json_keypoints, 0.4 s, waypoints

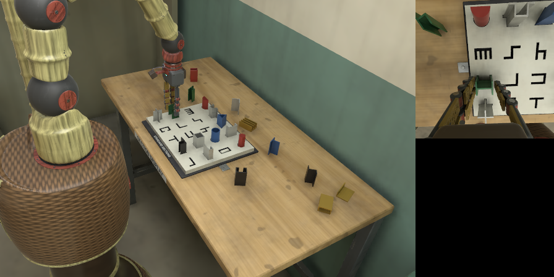R 445 255 63, 0 1 -100, 12 -99 -1, 45. Base. Camera 70 -939 876, 32 72 -61, 93 -37 4
{"arm": {"points": [445.1, 254.1, 183.3, 441.1, 286.9, 63.5, 449.1, 222.8, 63.1]}, "base": [0.0, 0.0, 0.000]}

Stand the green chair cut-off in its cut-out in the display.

{"arm": {"points": [450.2, 260.1, 215.6, 446.1, 293.1, 95.8, 455.8, 228.8, 95.4]}}
